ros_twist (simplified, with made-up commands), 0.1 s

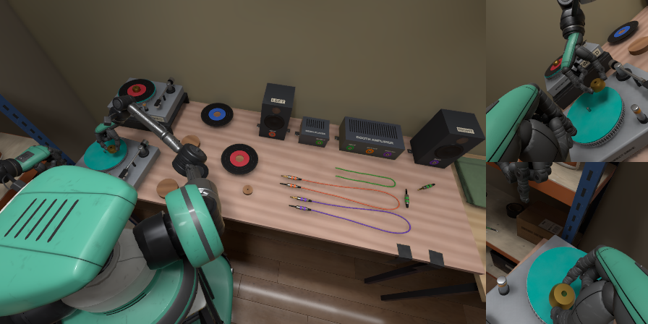R 579 -1 137, -30 18 -94, 52 85 0, 21, tips 15 21 124, 15 68 126, 6 45 63, -11 43 56, -22 41 51. L 527 152 195, 23 -25 -94, -61 72 -34, 0, tips 21 -44 80, 18 -48 124, 6 -44 75, -10 -40 66, -22 -39 60. Base. Camera -183 -217 913, 49 -26 -84, -46 -89 1

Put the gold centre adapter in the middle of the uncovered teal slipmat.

right_twist: {linear: {x: 0.098, y: 0.095, z: -0.044}, angular: {x: 0.01, y: 0.00, z: 0.11}}
right_gripper: {position: 0.005}
right_thumb: {thumb_x: 0.000, thumb_y: 0.000, thumb_z: 0.000}
right_index: {index_x: 0.000, index_y: 0.000, index_z: 0.000}
right_middle: {middle_x: 0.000, middle_y: 0.000, middle_z: 0.000}
right_ring: {ring_x: 0.000, ring_y: 0.000, ring_z: 0.000}
right_little: {little_x: 0.000, little_y: 0.000, little_z: 0.000}
left_twist: {linear: {x: 0.000, y: 0.000, z: 0.000}, angular: {x: 0.00, y: 0.00, z: 0.00}}
left_gripper: {position: 0.000}
left_thumb: {thumb_x: 0.000, thumb_y: 0.000, thumb_z: 0.000}
left_index: {index_x: 0.000, index_y: 0.000, index_z: 0.000}
left_middle: {middle_x: 0.000, middle_y: 0.000, middle_z: 0.000}
left_ring: {ring_x: 0.000, ring_y: 0.000, ring_z: 0.000}
left_little: {little_x: 0.000, little_y: 0.000, little_z: 0.000}
cmd_vel: {linear: {x: 0.000, y: 0.000}, angular: {z: 0.00}}
